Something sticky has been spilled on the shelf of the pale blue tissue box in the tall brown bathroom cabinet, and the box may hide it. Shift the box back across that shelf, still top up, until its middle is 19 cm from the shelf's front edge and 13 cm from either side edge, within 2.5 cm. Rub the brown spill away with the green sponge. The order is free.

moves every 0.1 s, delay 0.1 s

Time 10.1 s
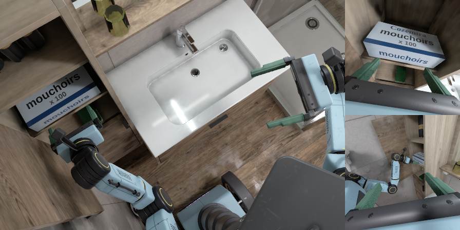C576 R547658302407529479478501598110e620712331 L425713303453555569583500556110e485745243

L491506516
L487506521
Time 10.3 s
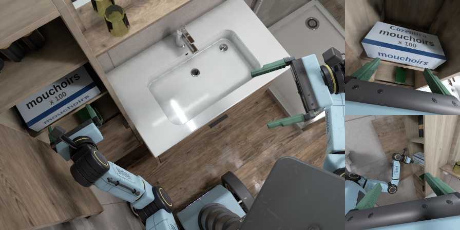C576 R547658302407529479478501598110e620712331 L424715306454555569583500556110e485745243

L485504523
L485501523
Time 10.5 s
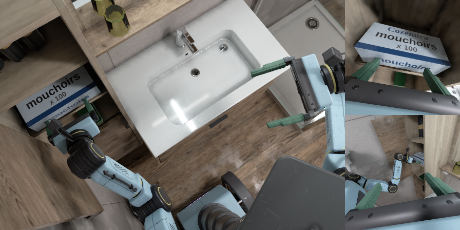C576 R547658302407529479478501598110e620712331 L420716311454555569583500556110e483743244

L485500523
L485499523
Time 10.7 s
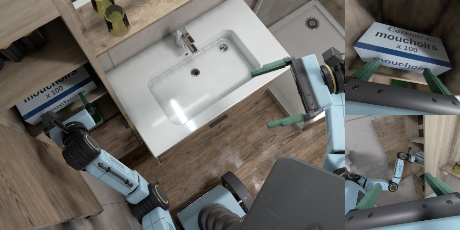C576 R547658302407529479478501598110e620712331 L417716316454555569583500556110e481740246

L484499523
L484500523
